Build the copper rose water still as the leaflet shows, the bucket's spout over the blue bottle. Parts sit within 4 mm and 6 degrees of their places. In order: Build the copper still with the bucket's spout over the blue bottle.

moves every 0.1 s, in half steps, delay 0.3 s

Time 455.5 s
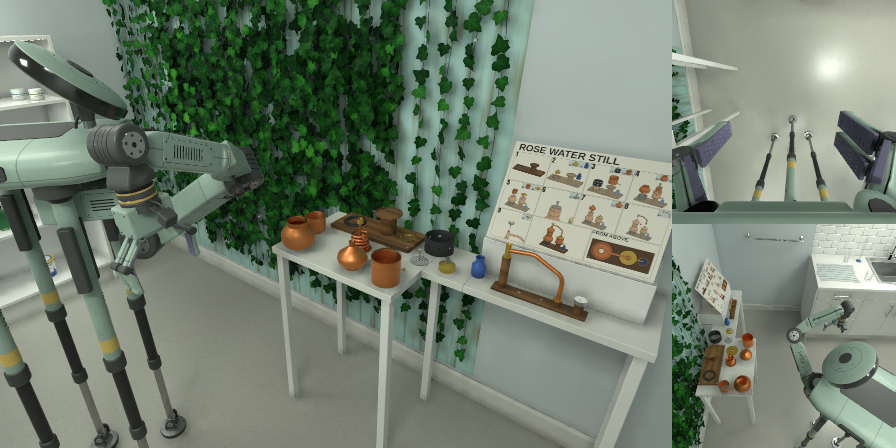C526 R418604420512599502442509419120e439581496

hold
R500494500
R500482500e500482500
R500466500e500464500
R500452500e500454500
R500448500e497454497
R500450500e499454499
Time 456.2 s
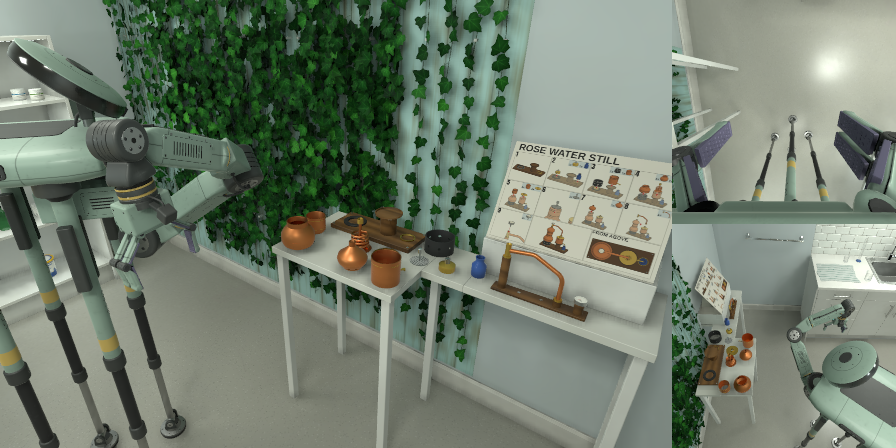C526 R418601420512599502442509419120e439579496

R500456500e500456500
R500462500e501460501
R500472500e503464503
Re503478503
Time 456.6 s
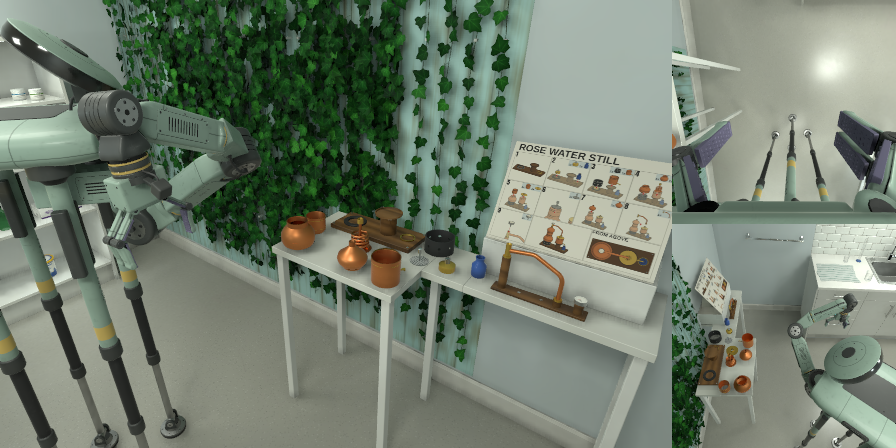C526 R418590420512599502442509419120e438569496

R500498500
hold
hold
hold
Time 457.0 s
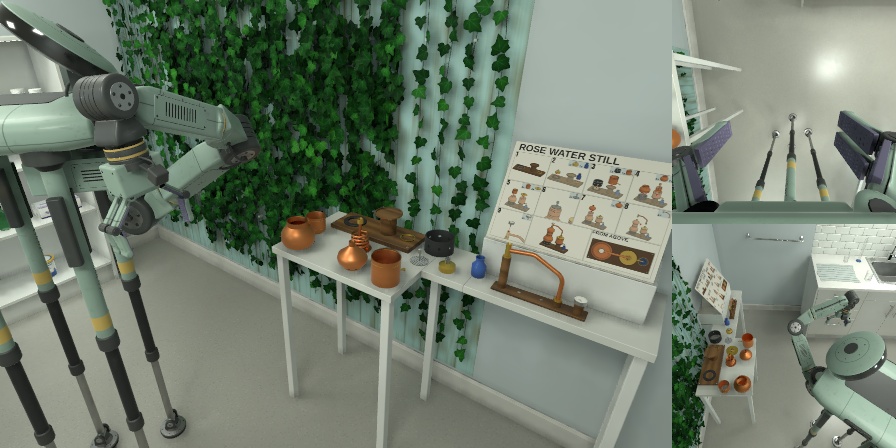C526 R417586420512599502442509419120e439562496

hold
B501498501
B502494503
B504490506
B506486509
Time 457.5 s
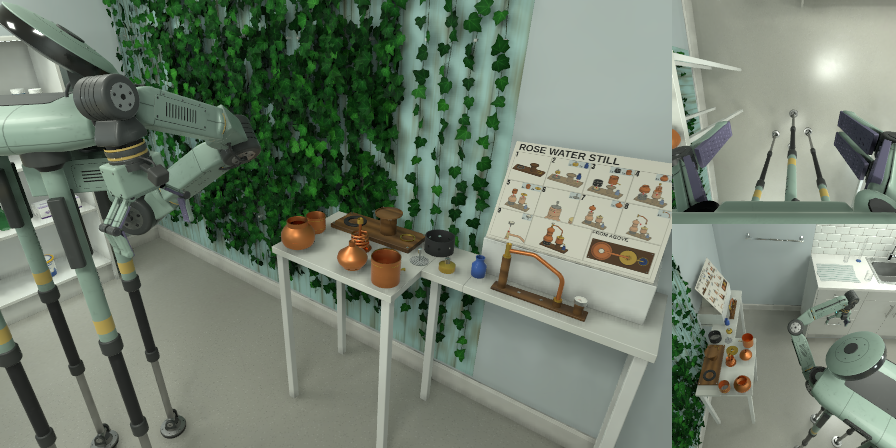C526 R418586420512599502442509419120e439562496

B508482511
B509478513
B510474515
B512470518
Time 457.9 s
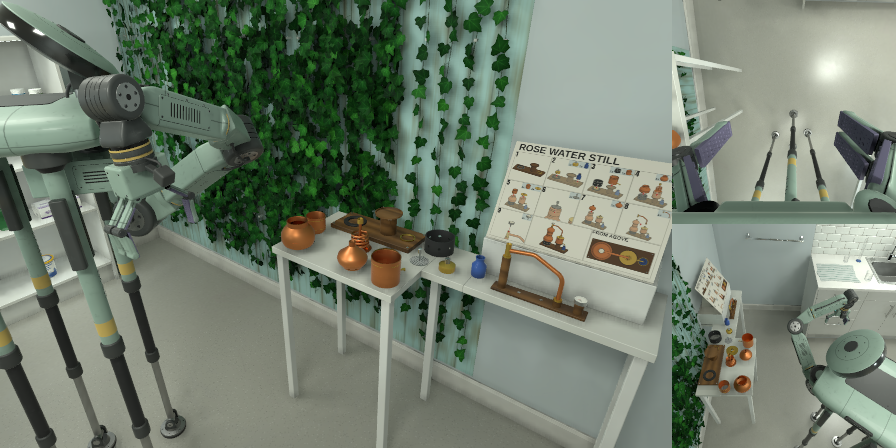C526 R421585419512599502443509418120e441562495

B513468519
B514466521
B516463523
B517460524
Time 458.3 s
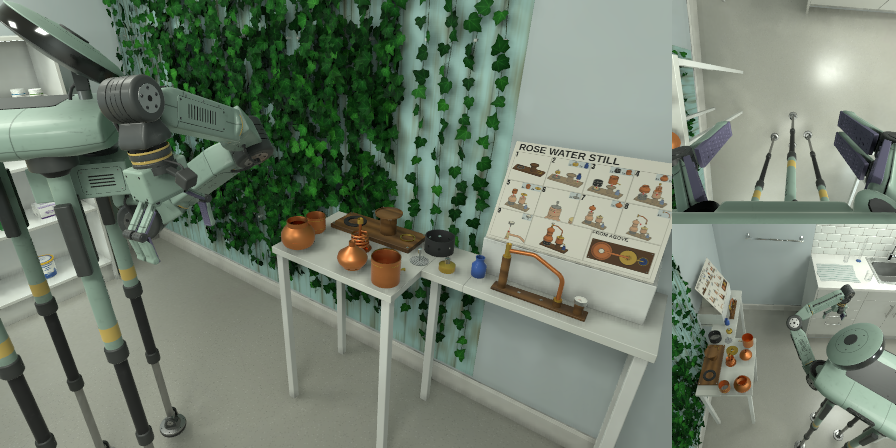C526 R431585414512599503447509416120e448562491

B517458525
B518457526
B518456526
B518457526
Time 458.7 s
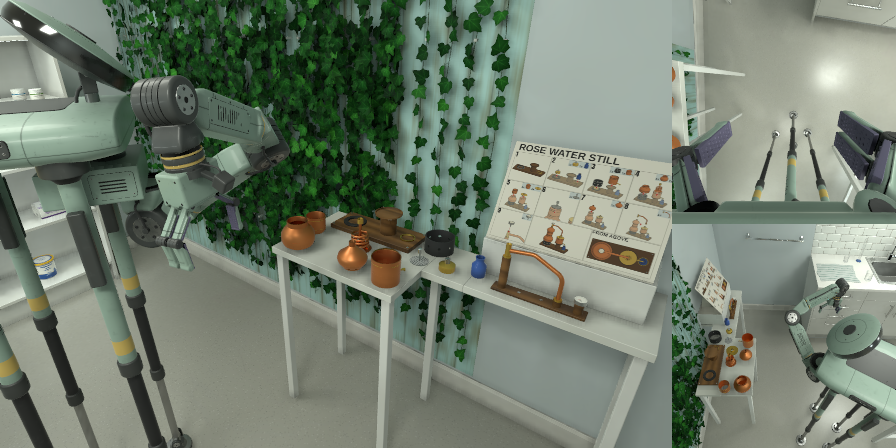C526 R447585409512599503453509412120e458562487

B518456527
B519456527
B518457525
B518457525
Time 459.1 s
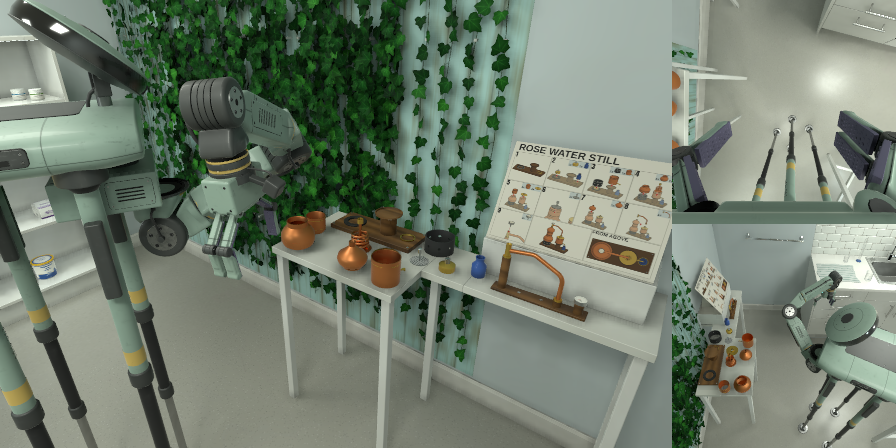C526 R465586403511599504460509409120e471562482

B517459525
B517461524
B516463523
B514465521
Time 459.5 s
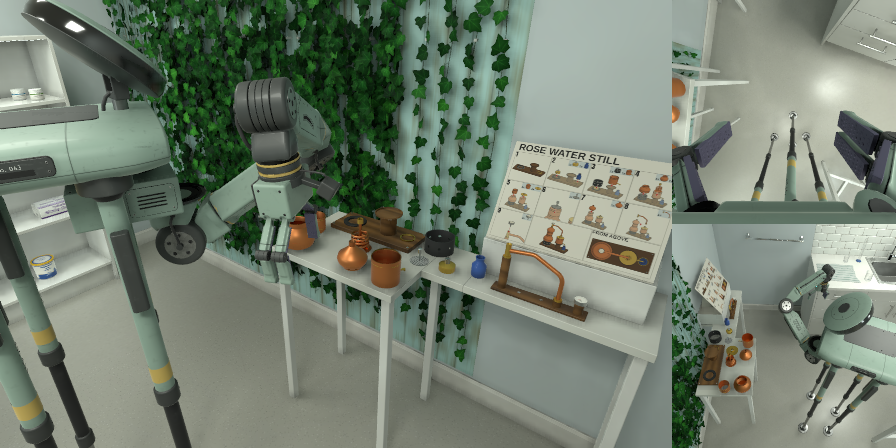C526 R485585399511599505467509406120e484562478

B513467520
B512471518
B511474516
B509478513
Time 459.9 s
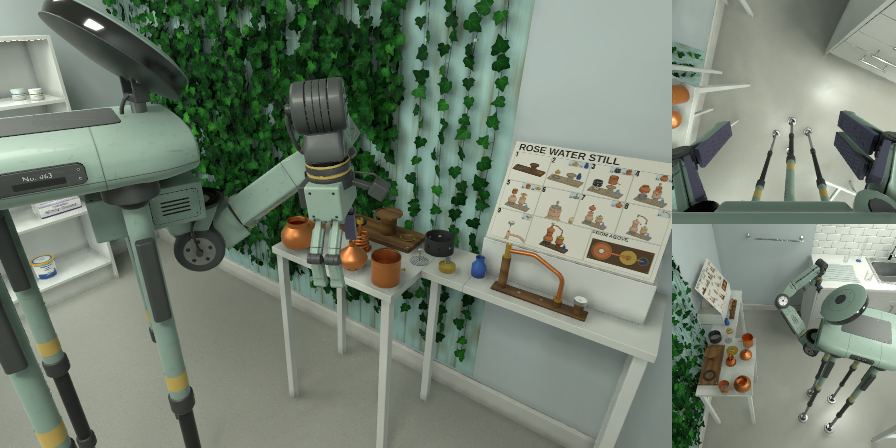C526 R501586397511599506473509404120e495562476

B507482510
B506485508
B504489507
B503494504
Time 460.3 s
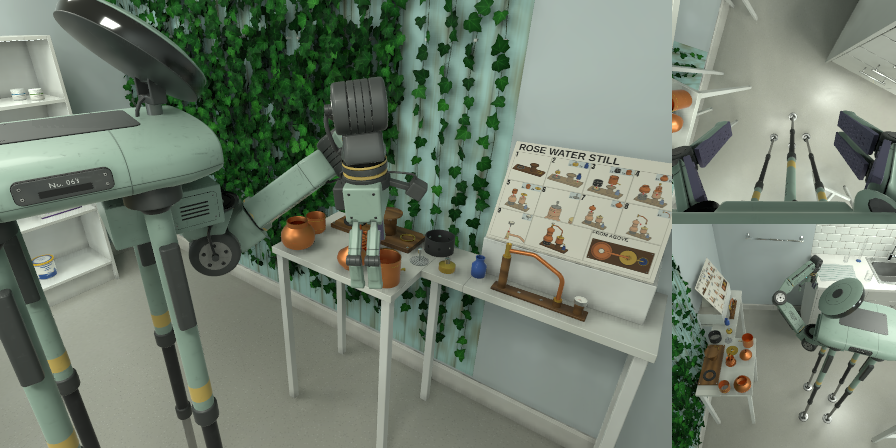C526 R513586396510599506478509403120e503562475

hold
hold
hold
hold
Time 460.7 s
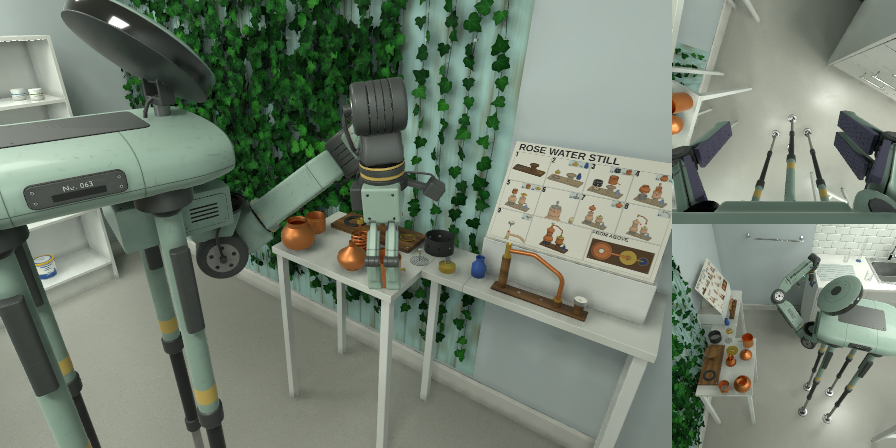C526 R518586396510599507480509402120e506562474

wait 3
R503502497499498499500
R508504491494496497500
R514508489490492496500
R521510484486490494500
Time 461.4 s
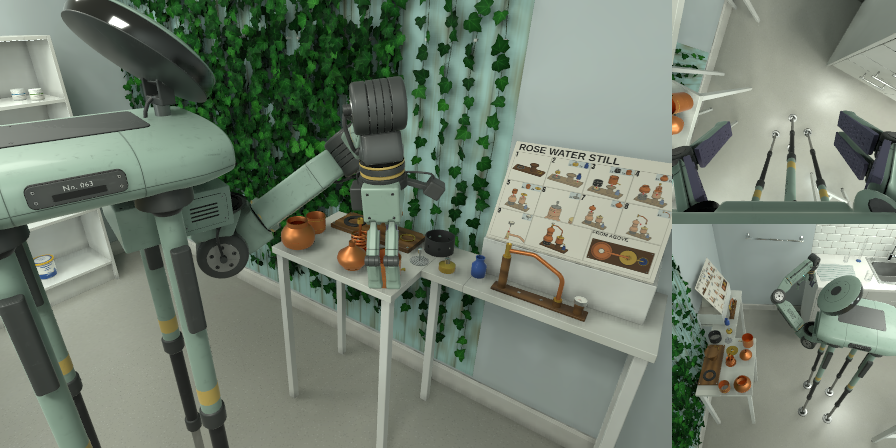C526 R518585396510599507480509402120e507562474

R527512479483488492500
R532512473479484490500
R536510469474482489500
R541510464469480486500
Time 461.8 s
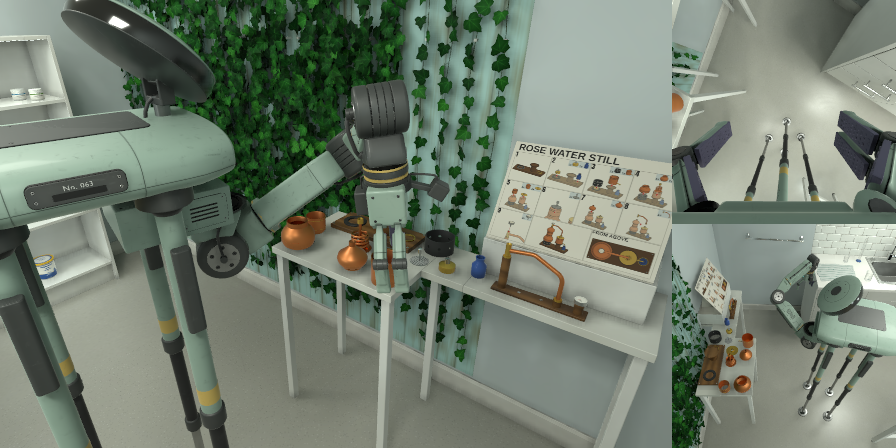C526 R521587394513599501485503401120e507563475

R546506461465480485500
R552500459460478486500
R555494456455478486500
R556486454450478485500
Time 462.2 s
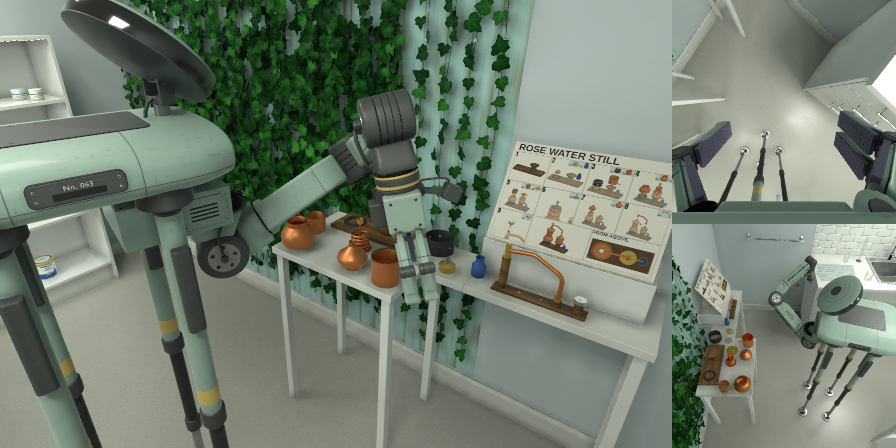C526 R529589387522596486498486401120e509567478

R555476456448478485500
R553466457442480485500
R549454461438484486500e507550538
R542440466433488488500e505550538
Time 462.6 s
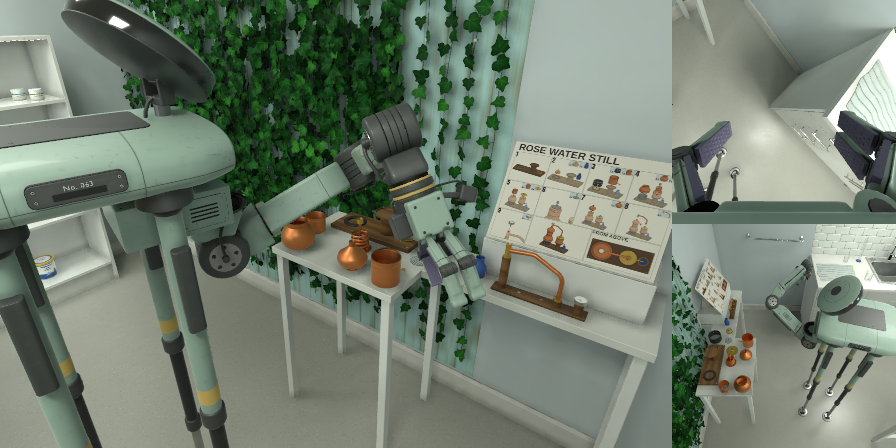C526 R541588378537585462511455411120e511574483

R532428473429492486500e503554540
R521416481426496486500e502558541
R506406494426502486500e499560541
R487400504426510486500e496564541
